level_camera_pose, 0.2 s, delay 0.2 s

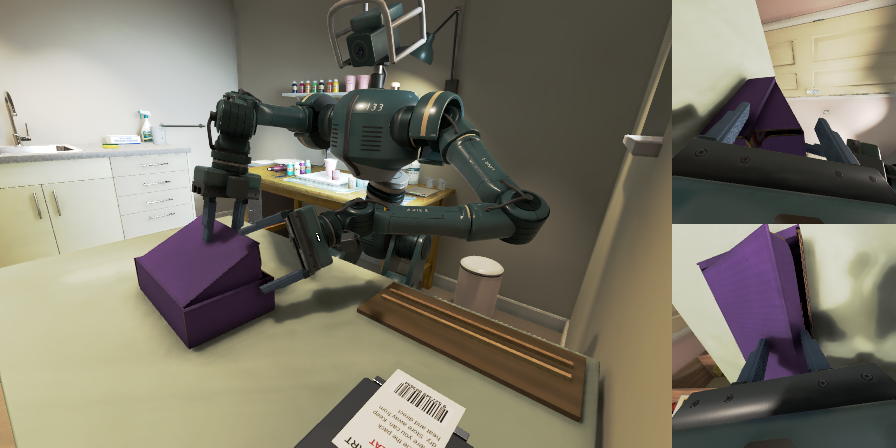R -206 219 555, -14 98 -16, 68 21 70, 44. L -122 233 479, -83 22 -51, -36 -91 19, 92. Base. Camera 342, 1 32 95, 100 -4 0
R448555389486598484568521570044 L469558370417522449464409519092 B500500500

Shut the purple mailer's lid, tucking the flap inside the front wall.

R448555388486598484568521570043
